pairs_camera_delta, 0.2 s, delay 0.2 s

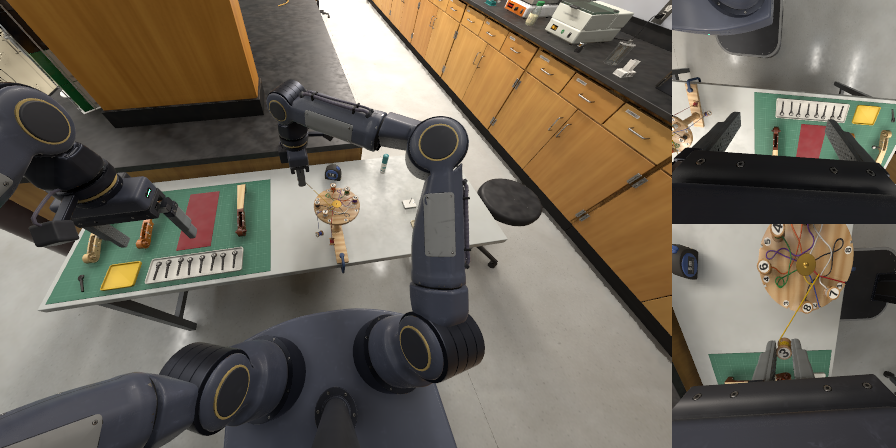R -102 -133 660, 0 55 83, 21 81 -54, 19. L -330 21 411, 0 55 83, -99 13 -9, 110. Camera 731, 0 -55 -83

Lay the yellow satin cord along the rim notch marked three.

R: position x=-70 y=+6 z=+41 rotation rx=+0.1 ry=+12.4 rz=+19.4 grip=-5 | L: position x=-1 y=+0 z=+0 rotation rx=+0.0 ry=+0.1 rz=+0.0
